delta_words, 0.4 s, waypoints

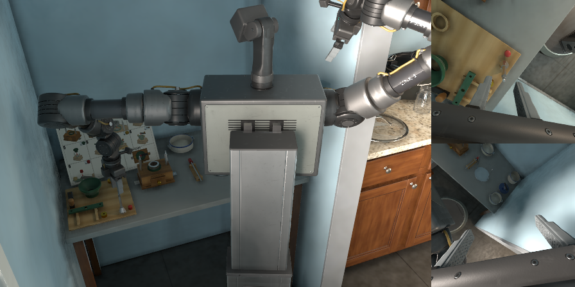R 355 486 1299, -17 83 53, 27 -48 84, 110. L -421 1062 1314, -1 100 0, 63 0 -78, 40. Base. Camera 1201, -2 55 84, 100 3 0

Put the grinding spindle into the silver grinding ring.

R away 1 L right 1 down 50 near 2 B500500500
